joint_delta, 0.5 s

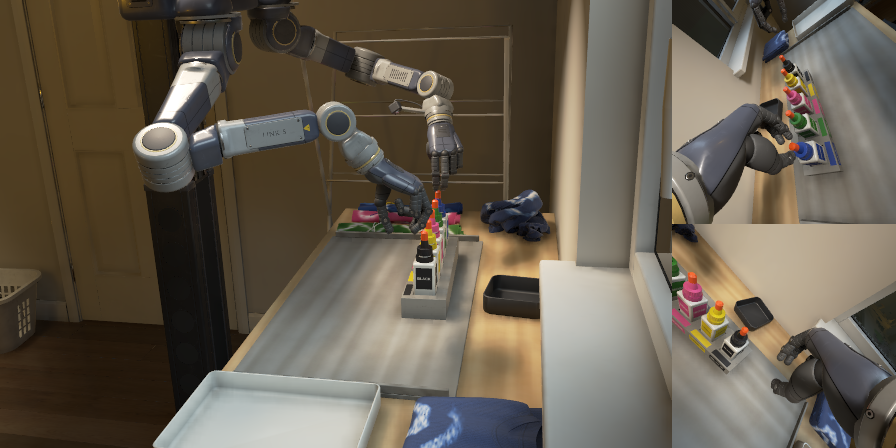R joints 85 59 -95 107 54 -58 8, 460 -299 226, 0 0 -100, 97 26 0, 30, tips 15 24 124, 23 69 125, 7 70 125, -10 40 66, -21 39 60. L joints 44 67 -95 84 91 -53 -43, 492 89 201, 0 0 -100, -26 97 0, 17, tips 15 -31 125, 24 -63 126, 6 -63 125, -10 -40 66, -21 -39 60. Torso joints 734. Base. Camera 652 -1601 674, -22 92 -32, 97 22 -5

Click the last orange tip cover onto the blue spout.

R500500500500500500500499t499500500i500500500m500500500l500500500 L498497500496500500495483t500490500i500513499m500510500r500500500l500499500
